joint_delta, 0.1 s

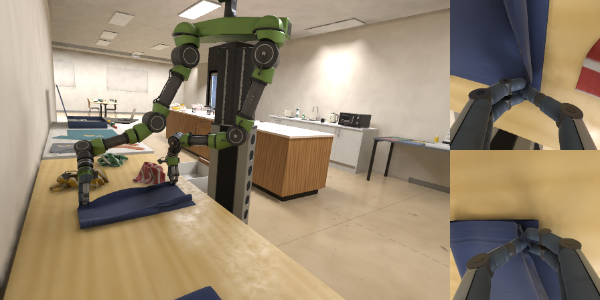R joints 27 20 54 58 -77 73, 587 -341 832, 21 19 -96, -45 -85 -27, 0, tips 0 -5 140, 12 8 144, -12 9 144. L joints -82 9 76 13 -64 138, 155 -223 832, 18 21 -96, -45 -85 -27, 0, tips 0 5 140, 12 -8 144, -12 -7 143. Torso joints 757. Base. Camera 1196 597 1309, -88 -43 -21, -45 89 7

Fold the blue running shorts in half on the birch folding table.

R535525424577470423501t500516491i500484493m500484493 L473549431440464543500t500485491i500514493m500514493 B500500500
